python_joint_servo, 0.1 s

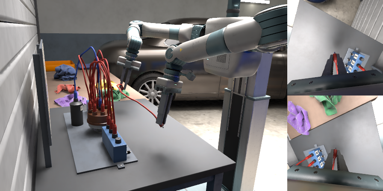R joints 98 50 -108 123 72 -77 15, 569 -258 140, 26 -6 -96, -85 47 -26, 14. L joints 101 46 -114 121 73 -72 18, 573 242 124, 24 6 -97, 84 49 24, 14. Torso joints 740. Base. Camera 964 982 471, -38 -88 -28, -92 39 2
right.servo_j([1.709, 0.869, -1.884, 2.149, 1.253, -1.335, 0.255])
right.gripper.move(0.014)
left.servo_j([1.756, 0.801, -1.992, 2.113, 1.266, -1.255, 0.319])
left.gripper.move(0.014)
torso.move(0.740)
base.move(0.000, 0.000, 0.000)

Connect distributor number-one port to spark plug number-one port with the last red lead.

right.servo_j([1.676, 0.853, -1.832, 2.208, 1.139, -1.251, 0.500])
right.gripper.move(0.000)
left.servo_j([1.740, 0.939, -1.946, 2.140, 1.185, -1.129, 0.384])
left.gripper.move(0.000)
torso.move(0.738)
